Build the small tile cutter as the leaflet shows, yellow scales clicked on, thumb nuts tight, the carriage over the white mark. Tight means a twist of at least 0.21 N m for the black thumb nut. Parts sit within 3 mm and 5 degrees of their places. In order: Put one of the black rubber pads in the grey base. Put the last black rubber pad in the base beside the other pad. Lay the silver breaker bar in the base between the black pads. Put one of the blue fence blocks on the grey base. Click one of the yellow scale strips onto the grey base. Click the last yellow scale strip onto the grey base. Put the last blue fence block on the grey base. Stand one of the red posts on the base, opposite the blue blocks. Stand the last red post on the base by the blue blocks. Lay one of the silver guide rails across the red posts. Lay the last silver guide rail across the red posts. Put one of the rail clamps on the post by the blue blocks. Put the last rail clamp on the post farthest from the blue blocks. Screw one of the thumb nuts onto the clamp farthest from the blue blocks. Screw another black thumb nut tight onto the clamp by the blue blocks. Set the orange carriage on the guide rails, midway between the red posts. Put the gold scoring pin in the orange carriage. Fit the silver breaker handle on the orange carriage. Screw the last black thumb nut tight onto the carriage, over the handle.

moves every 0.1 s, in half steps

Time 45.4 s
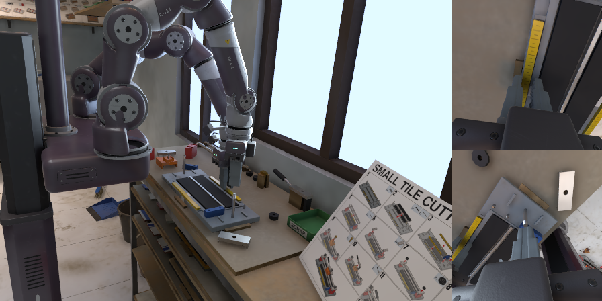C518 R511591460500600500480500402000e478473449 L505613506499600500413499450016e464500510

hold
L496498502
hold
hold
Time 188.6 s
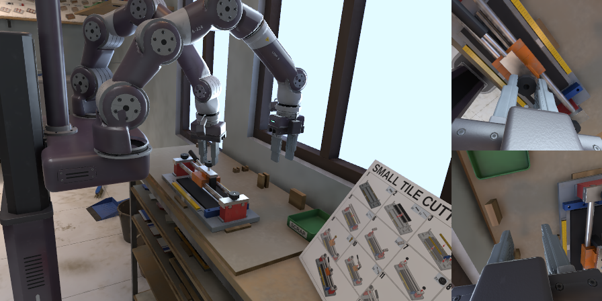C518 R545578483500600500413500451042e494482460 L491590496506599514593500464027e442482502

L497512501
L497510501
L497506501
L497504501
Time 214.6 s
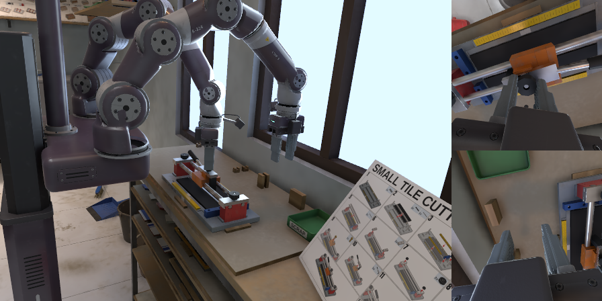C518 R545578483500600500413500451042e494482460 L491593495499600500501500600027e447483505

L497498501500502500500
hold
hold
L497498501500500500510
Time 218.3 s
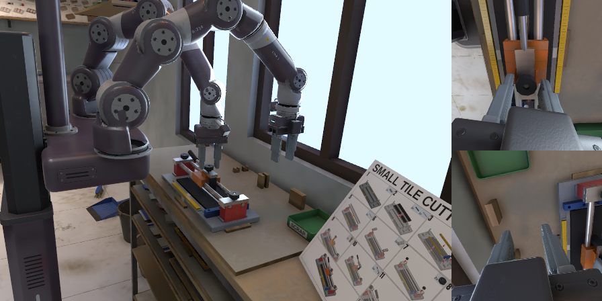C518 R545578483500600500413500451042e494482460 L491593495499600500596501529037e447483506

L497498501500500500500
hold
hold
L497500501500500500463
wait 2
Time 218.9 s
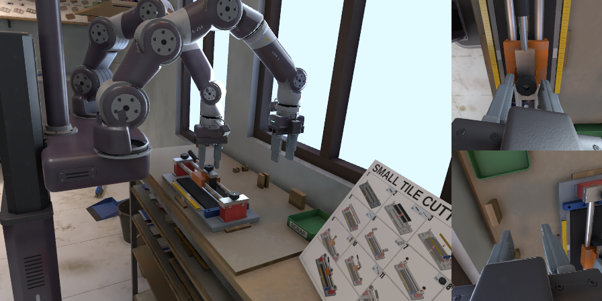C518 R545578483500600500413500451042e494482460 L491594496499600500596501529037e447483506

hold
hold
hold
L497498501500526500500
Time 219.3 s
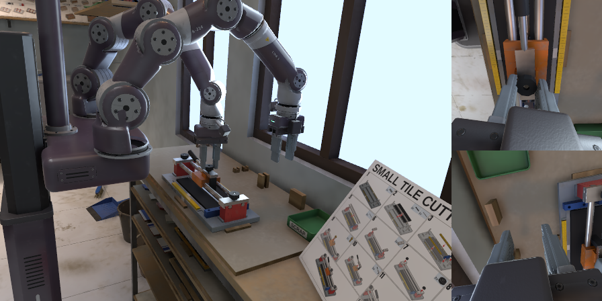C518 R545578483500600500413500451042e494482460 L491594496499600500596501528029e447483506

L497498501500568500500
L497498501500600500500
L497498501500612500500
L497498501500614500500
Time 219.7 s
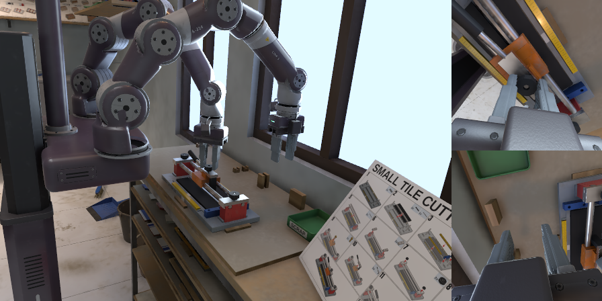C518 R545578483500600500413500451042e494482460 L491594496499600500591501458029e447483505

L497498501500614500500
L497498501500612500500
L497498501500614500500
L497498501500614500500
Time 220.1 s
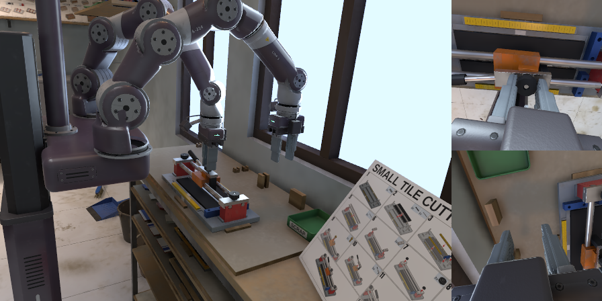C518 R545578483500600500413500451042e494482460 L491594496499600501531501405029e447483505

L497498501500614500500
L497498501500612500500
L497498501500612500500
L497498501500614500500
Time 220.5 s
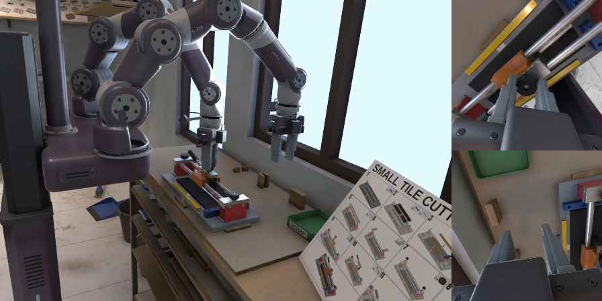C518 R545578483500600500413500451042e494482460 L491594496499600500451500413029e447483505

L497498501500614500500
L497498501500614500500
L497498501500614500500
L497498501500612500500
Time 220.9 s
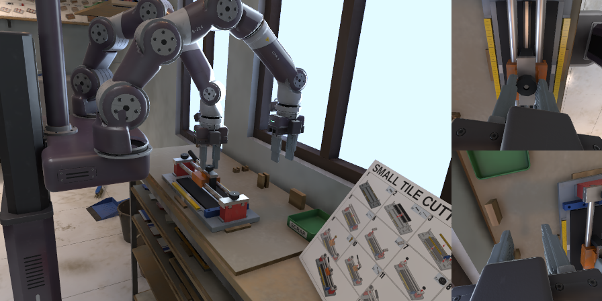C518 R545578483500600500413500451042e494482460 L491594496499600500403499477029e447483505

L497498501500612500500
L497498501500614500500
L497498501500614500500
L497498501500614500500
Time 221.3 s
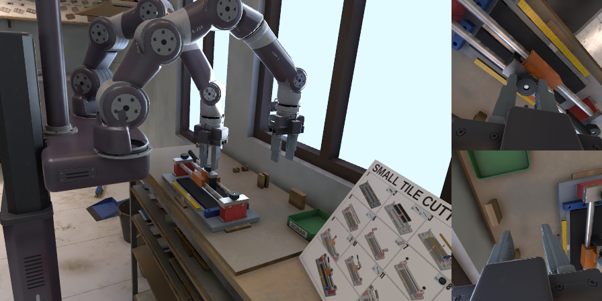C518 R545578483500600500413500451042e494482460 L491594496499600500417499555029e447483506

L497498501500612500500
L497498501500588500500
L497498501500546500500
hold
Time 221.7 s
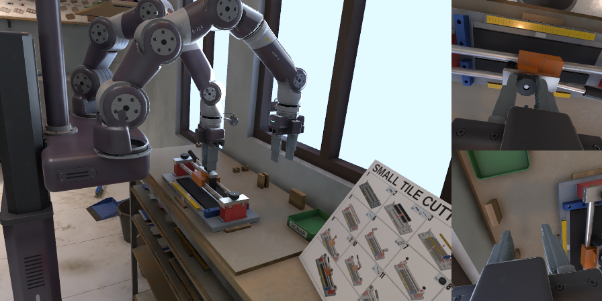C518 R545578483500600500413500451042e494482460 L491594496499600500453500588029e447483506

hold
L497498501501528498500
L497498501501552498500
L497498501500542500500
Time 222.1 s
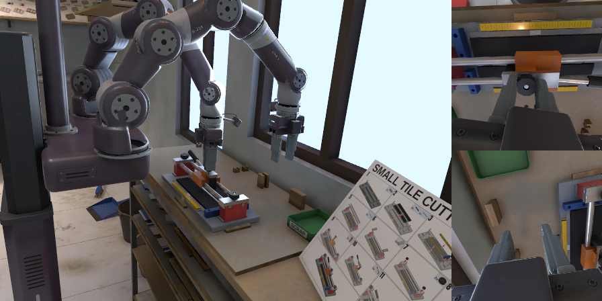C518 R545578483500600500413500451042e494482460 L491594495499600500474500597028e447483505

hold
L497498501
hold
L497498501500504500500
L497498501500526500500
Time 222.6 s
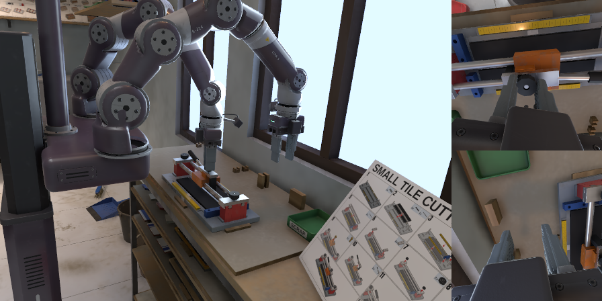C518 R545578483500600500413500451042e494482460 L491594496499600500478500598028e447483505

L497498501500546500500
L497498501500536500500
hold
hold
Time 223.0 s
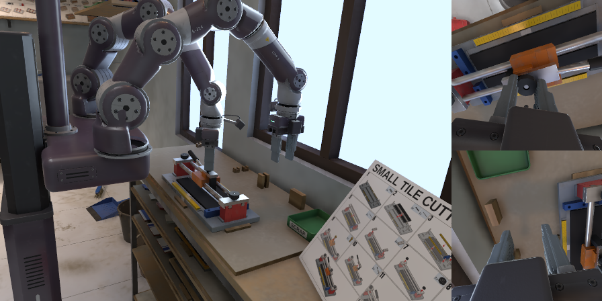C518 R545578483500600500413500451042e494482460 L491594496499600500499500600027e447483505

hold
L497498501500500500500
L498498499500498500500
hold
L497498501500498500500
hold
